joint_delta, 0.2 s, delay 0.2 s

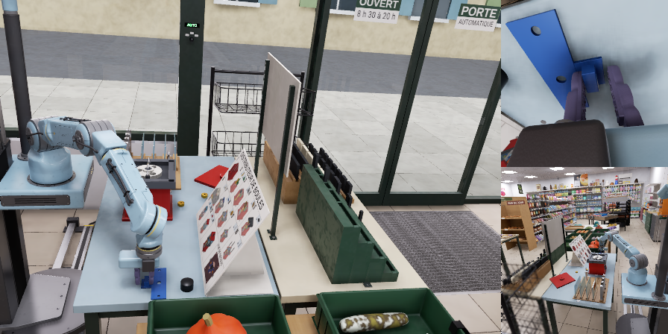R joints 57 68 -4 51 -16 73 11, 421 -592 816, 0 0 -100, -100 3 0, 24. Torso joints 501. Base. Camera 433 -1578 1625, 22 88 -42, 98 -20 9

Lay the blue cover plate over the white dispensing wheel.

R500499500501500499500476 B500500500
